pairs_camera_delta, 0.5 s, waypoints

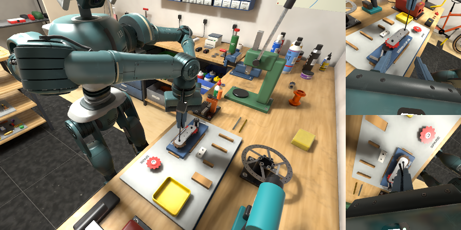R 27 30 602, -3 77 63, -99 6 -12, 3. L 54 -35 768, -19 91 -38, -98 -15 13, 60. Base. Camera 557, 3 -77 -64

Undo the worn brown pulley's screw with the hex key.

R: position x=+0 y=+5 z=+4 rotation rx=-0.8 ry=+23.4 rz=+19.0 grip=-3 | L: position x=+0 y=+0 z=+0 | base forward=+0 left=+0 turn_left=+0.0
